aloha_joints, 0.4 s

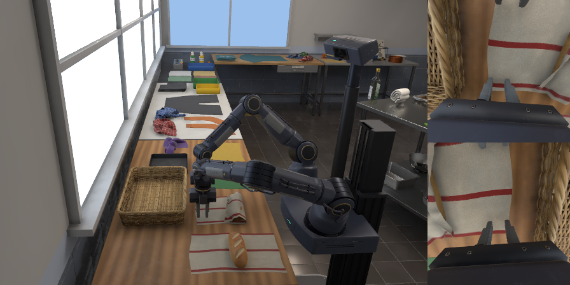R joints -7 49 3 83 -28 54 -63, 541 -134 29, -1 0 -100, 100 -1 -1, 27. L joints 1 66 42 74 -60 73 -36, 547 14 30, 0 0 -100, -100 0 0, 25. Torso joints 490. Base. Camera 613 1289 905, -8 -92 -39, -100 7 2
[0.025, 1.156, 0.727, 1.286, -1.055, 1.271, -0.628, 0.23, -0.121, 0.862, 0.054, 1.457, -0.486, 0.943, -1.095, 0.24, 0.490, 0.000, 0.000, 0.000]

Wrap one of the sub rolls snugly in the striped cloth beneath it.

[0.034, 1.204, 0.736, 1.249, -1.091, 1.267, -0.638, 0.23, -0.111, 0.906, 0.048, 1.431, -0.492, 0.922, -1.099, 0.24, 0.491, 0.000, 0.000, 0.000]
